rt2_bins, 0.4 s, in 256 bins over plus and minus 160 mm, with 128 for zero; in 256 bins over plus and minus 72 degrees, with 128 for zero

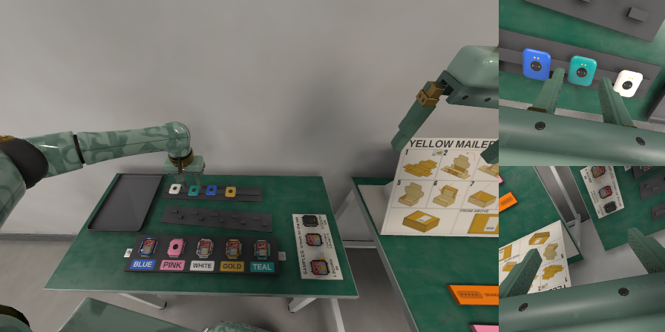R 410 -212 399, 0 0 -100, 0 100 0, 110. L 494 300 51, -1 0 -100, -18 98 0, 45. Base. Camera 147 17 585, 66 15 -74, 22 -98 0

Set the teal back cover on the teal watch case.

0 128 128 128 128 128 128 0 129 128 127 128 128 128 152 128 128 128
